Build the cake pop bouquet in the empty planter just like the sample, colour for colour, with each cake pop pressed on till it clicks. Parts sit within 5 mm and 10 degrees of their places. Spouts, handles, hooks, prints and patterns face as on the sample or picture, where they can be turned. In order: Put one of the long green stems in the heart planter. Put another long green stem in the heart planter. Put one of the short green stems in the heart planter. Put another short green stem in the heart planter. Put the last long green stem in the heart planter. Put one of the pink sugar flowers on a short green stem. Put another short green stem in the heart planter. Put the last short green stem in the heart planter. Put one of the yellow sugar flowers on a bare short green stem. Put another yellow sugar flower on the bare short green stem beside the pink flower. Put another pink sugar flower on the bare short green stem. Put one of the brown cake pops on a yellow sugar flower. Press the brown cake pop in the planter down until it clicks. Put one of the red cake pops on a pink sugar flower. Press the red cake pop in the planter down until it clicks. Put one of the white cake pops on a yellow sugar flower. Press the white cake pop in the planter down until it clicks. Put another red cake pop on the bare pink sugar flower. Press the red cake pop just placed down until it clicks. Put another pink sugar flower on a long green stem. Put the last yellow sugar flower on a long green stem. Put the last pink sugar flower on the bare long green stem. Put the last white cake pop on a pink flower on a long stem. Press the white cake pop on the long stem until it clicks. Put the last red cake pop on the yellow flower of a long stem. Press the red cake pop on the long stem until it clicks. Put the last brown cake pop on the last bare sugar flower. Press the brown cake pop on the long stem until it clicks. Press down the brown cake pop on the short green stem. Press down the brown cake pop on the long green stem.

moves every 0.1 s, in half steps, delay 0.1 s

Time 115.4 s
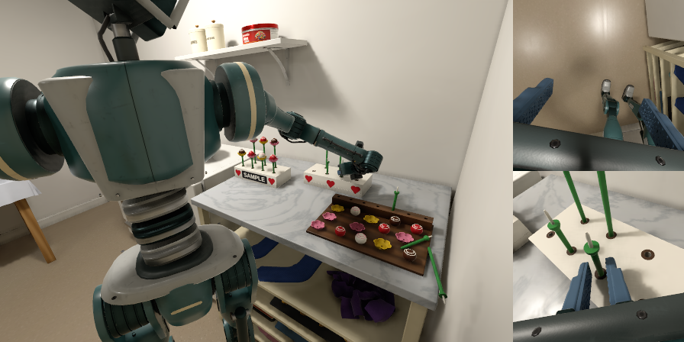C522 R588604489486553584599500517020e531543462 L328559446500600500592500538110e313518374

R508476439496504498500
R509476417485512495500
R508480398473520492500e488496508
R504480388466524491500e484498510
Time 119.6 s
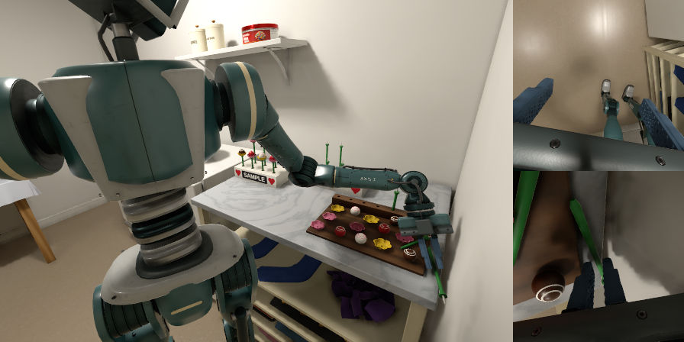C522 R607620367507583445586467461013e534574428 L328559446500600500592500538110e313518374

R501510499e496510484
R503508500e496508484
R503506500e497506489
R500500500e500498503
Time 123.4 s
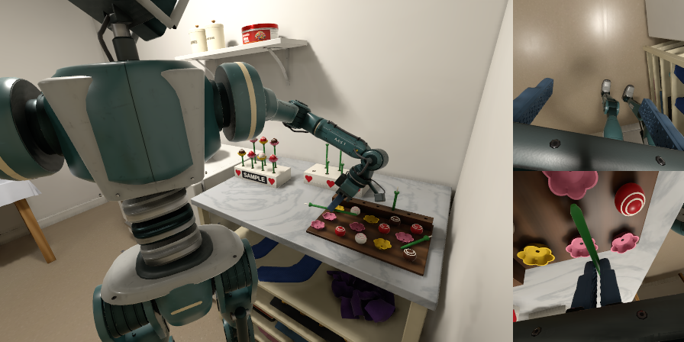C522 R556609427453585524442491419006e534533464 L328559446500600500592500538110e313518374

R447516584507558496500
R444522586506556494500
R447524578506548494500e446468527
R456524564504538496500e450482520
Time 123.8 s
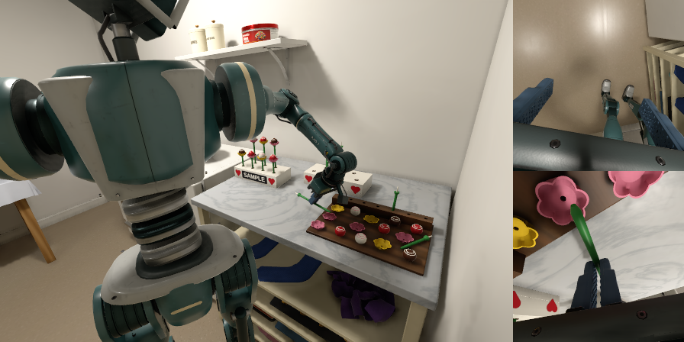C522 R544612446471584546412497452006e524523471 L328559446500600500592500538110e313518374

R469518543503524497500e469482513
R482510525501514499500e487488504
R493506513
hold
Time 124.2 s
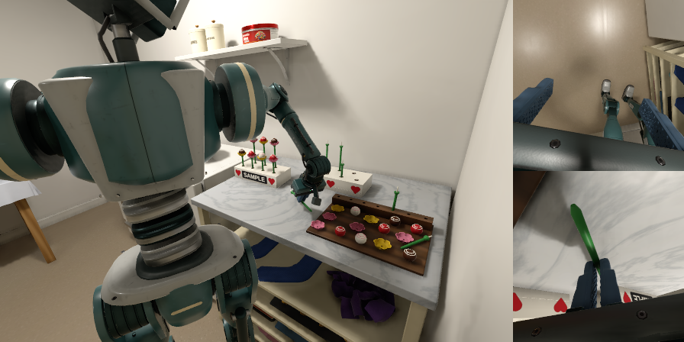C522 R537616456484583553404500471006e517519474 L327559446500600500592500538110e313518374

hold
hold
R501506499
R501512499
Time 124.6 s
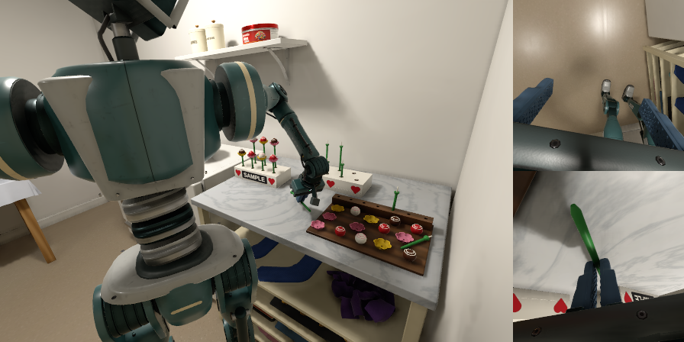C522 R536616457484583553404500471006e516519475 L328559446500600500592500538110e313518374

R501520501
R501526501e479540501
R501522499e459554503
R499514499e460544502
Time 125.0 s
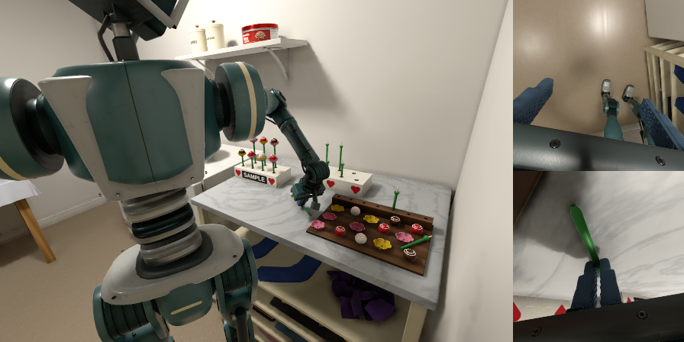C522 R537621456484583553404500471006e515524474 L328559446500600500592500538110e313518374

R499508501e479522501
Re494506500
hold
hold
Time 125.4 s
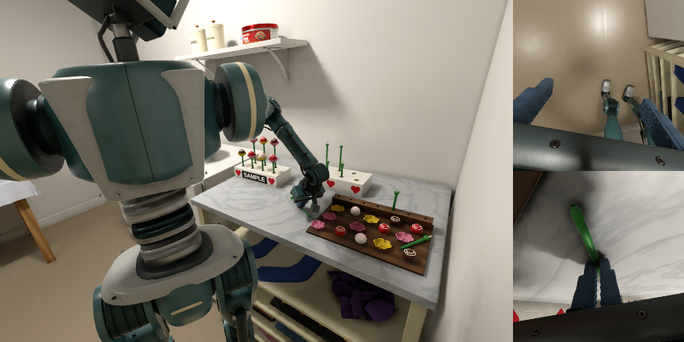C522 R537622457484583553404500471006e510530475 L328559446500600500592500538110e313518374

R501500499500500500513
hold
hold
hold
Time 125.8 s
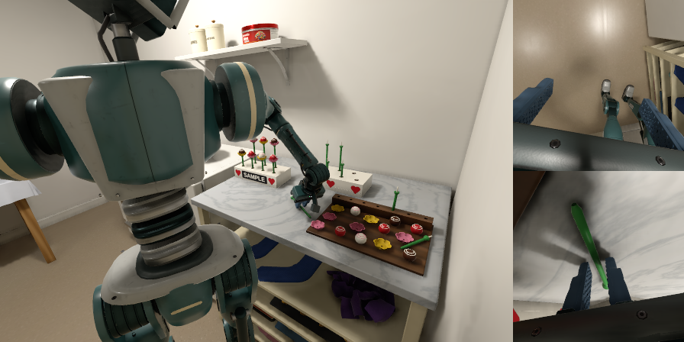C522 R537622456484583553404500471019e510530474 L328559446500600500592500538110e313518374

hold
hold
hold
hold
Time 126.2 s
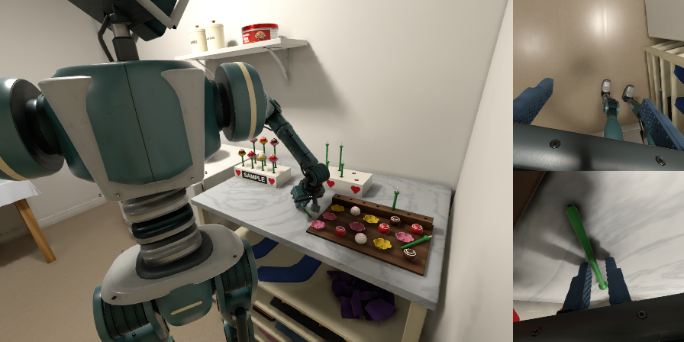C522 R537622456484583553404500471019e510530474 L328559446500600500592500538110e313518374

hold
hold
R500498500
R499488501
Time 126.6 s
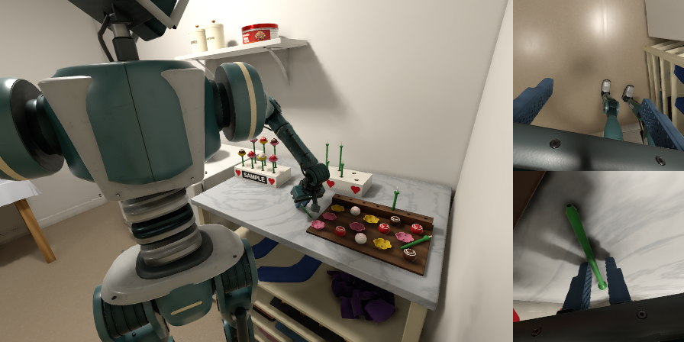C522 R537622456484583553404500471019e510530475 L328559446500600500592500538110e313518374

R499478501500498500500
R497470500500490500500
R496466498500478500500
R496478498500462500500
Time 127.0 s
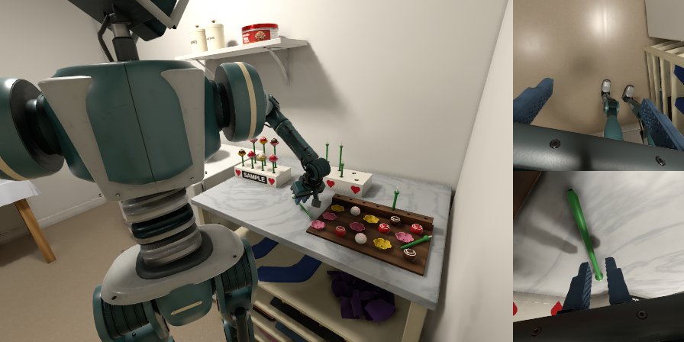C522 R536617456481583552406500466019e509528475 L327559446500600500592500538110e313518374

R494492497500450500500
R496498496500444500500
R494498494500444500500
R494498494499444499500
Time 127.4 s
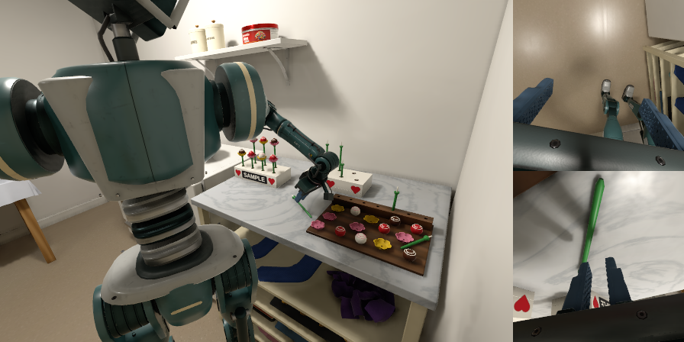C522 R535615456463584541425500433019e506531475 L328559446500600500592500538110e313518374

R496500496499442499500
R497500494500442500500
R497498494500444500500
R497498491501444499500
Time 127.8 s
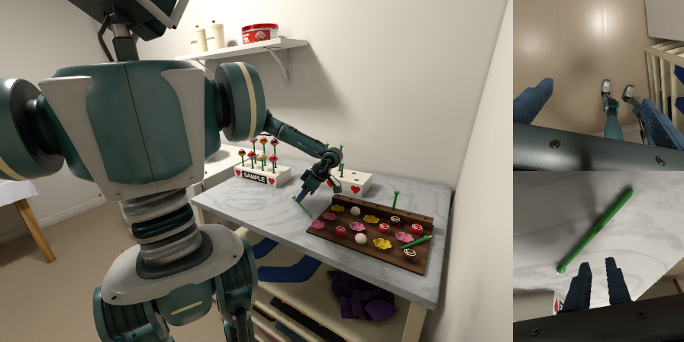C522 R535615454450584521461500408019e502537474 L328559446500600500592500538110e313518374

R497498491501444499500
R500500492499444499500
R502500493499444499500e482506498
R502498493500444500500e484492504
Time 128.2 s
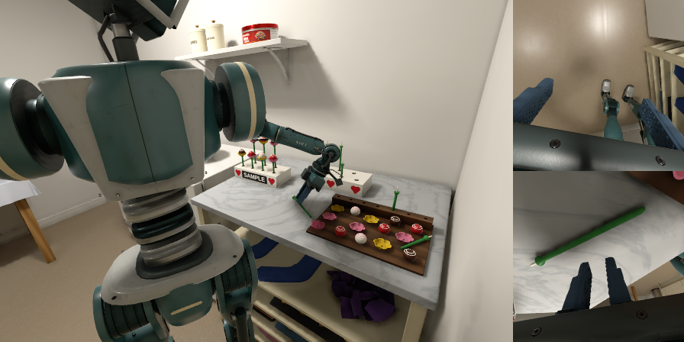C522 R534614453447585498503500400019e496542473 L327559446500600500592500538110e313518374

R503498494501442499500
R503498494501442499500
R504498493500444500500
R504498493500444500500
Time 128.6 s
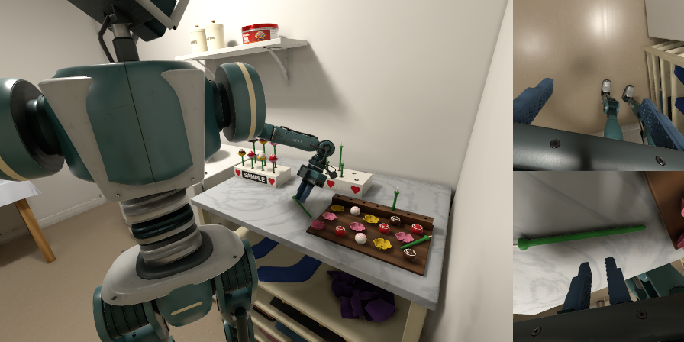C522 R535614451453585476546500411019e491542472 L327559446500600500592500538110e313518374

R506500494501444499500
R506500494501444499500
R507498496501444499500
R507498496500444500500e458506488
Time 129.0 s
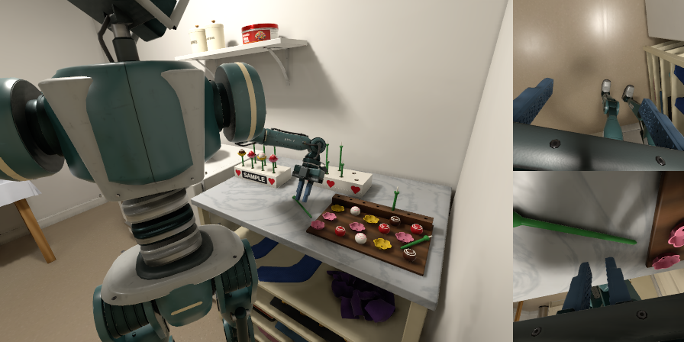C522 R536613450468585459579500439019e483546470 L327559446500600500592500538110e313518374

R507498496500442500500
R509498497501442499500
R507500499501444499500
R508500500500444500500
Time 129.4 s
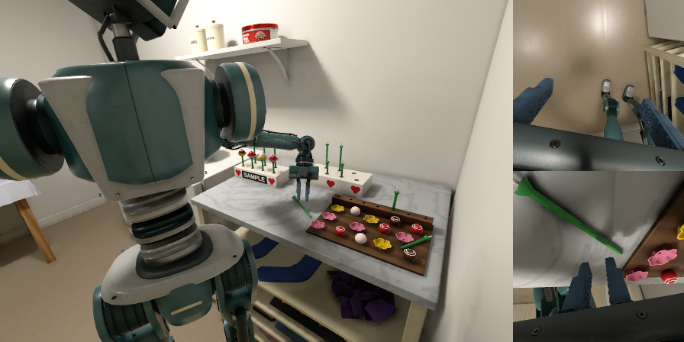C522 R538613449489586450598500478019e473548467 L328559446500600500592500538110e313518374

R508498500500446500500
R507498499500454500500
R506500500500462500500
R504500502501474501500
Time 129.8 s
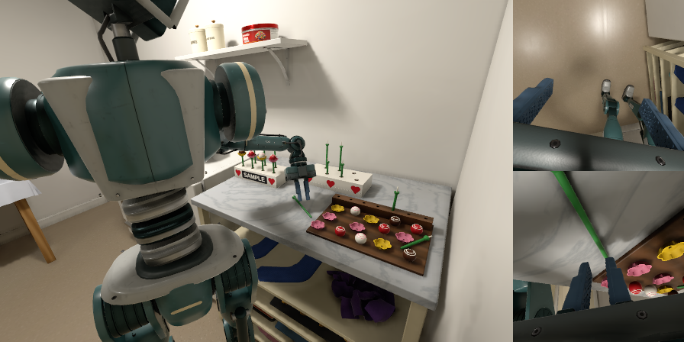C522 R540613449508586449599500516019e464551462 L327559446500600500592500538110e313518374

R501500501500484500500
hold
R500500500
hold
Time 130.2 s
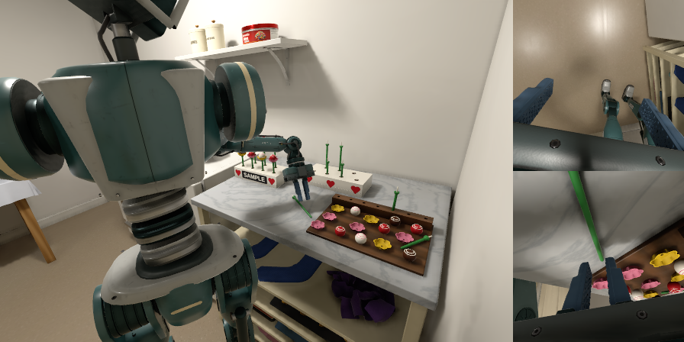C522 R540613450514586451596500527019e461551459 L327559446500600500592500538110e313518374

hold
R503510500
R503522500
R503536500503500500500
R500542500e509512497
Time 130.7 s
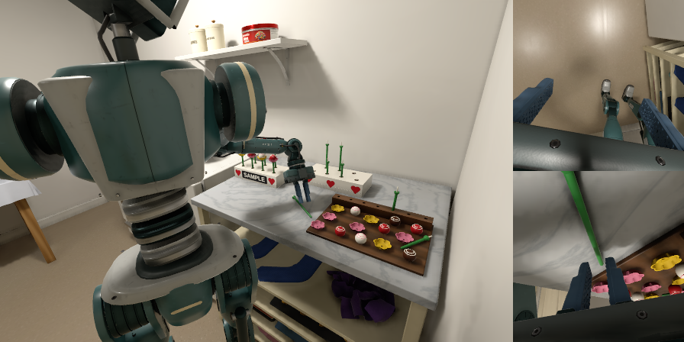C522 R541616450514586451596500526019e462552459 L328559446500600500592500538110e313518374

R500536500500500500500
R500524500
R500512500
R500504500
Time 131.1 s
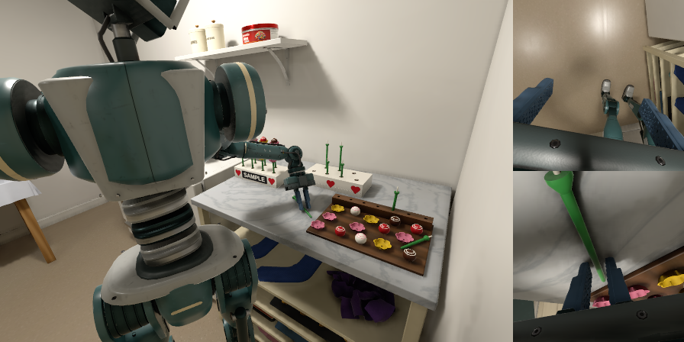C522 R541623450513586451596500526019e463555458 L328559446500600500592500538110e313518374

hold
R500500500500500500481
hold
hold
hold
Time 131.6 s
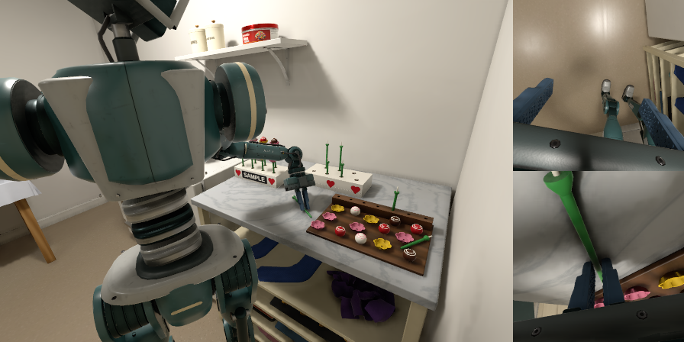C522 R541623450514586451596500526008e463555458 L327559446500600500592500538110e313518374

hold
hold
R500490500
R500476500
R500454500
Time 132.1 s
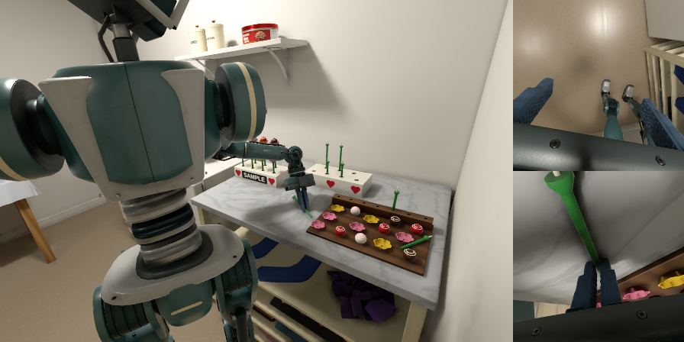C522 R541622450514586451596500526007e463555458 L328559446500600500592500538110e313518374

R501432501
R507410504504500502500
R513396507507502502500
R518390510508502503500e512440536
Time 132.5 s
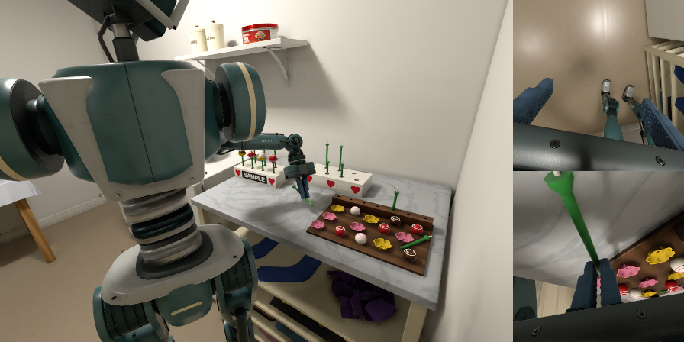C522 R541608450513587453596500527007e461549461 L327559446500600500592500538110e313518374

R524390513513502505500
R533394521520506506500
R545404527527508508500
R559426535538508508500
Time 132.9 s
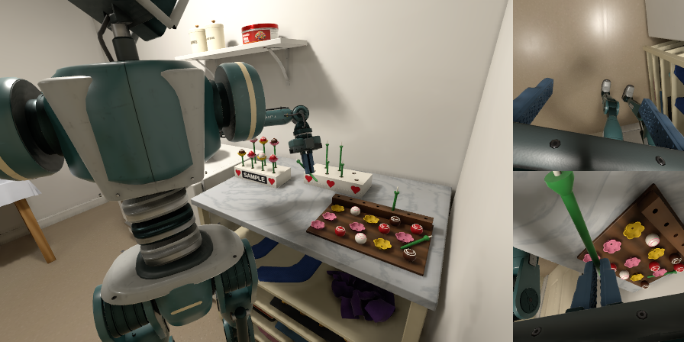C522 R547584453509592462597500524007e466535470 L327559446500600500592500538110e313518374

R570452544549510511500
R575476550555510511500
R577492551555510508500
R575500553555512508500
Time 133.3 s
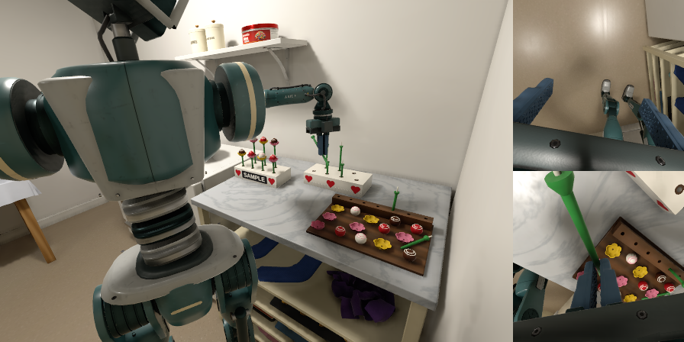C522 R561572462500600496599501517007e487519477 L327559446500600500592500538110e313518374

R577498551556512507500
R578498550558512506500
R578498550556512504500
R579510551555512503500
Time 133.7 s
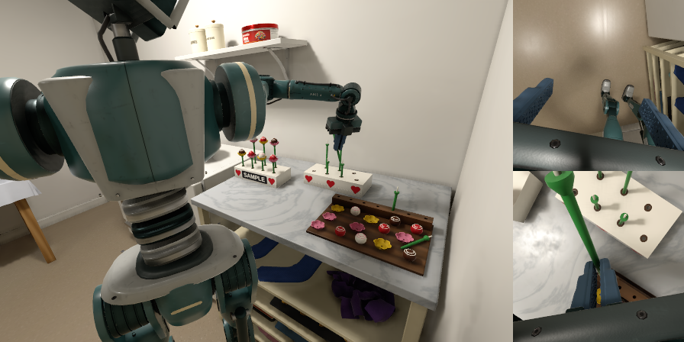C522 R578571473495593537600502509007e510510476 L328559446500600500592500538110e313518374

R582526551554510501500e603488460
R578550547548510501500e600508454
R567570538538508499500
R549574528526506498500
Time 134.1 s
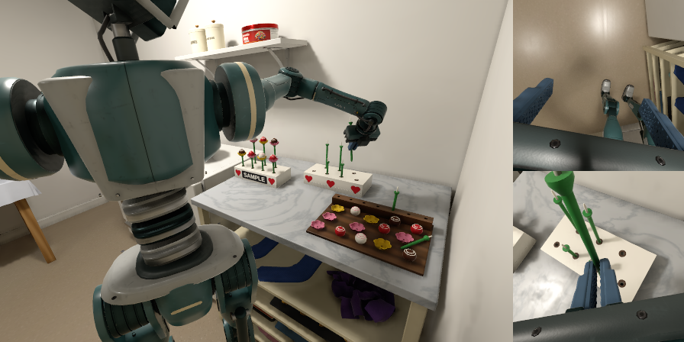C522 R595577484497571570600502502007e532508468 L328559446500600500592500538110e313518374

R532566519513504499500
R520548512506502500500
R511530506
R503514503
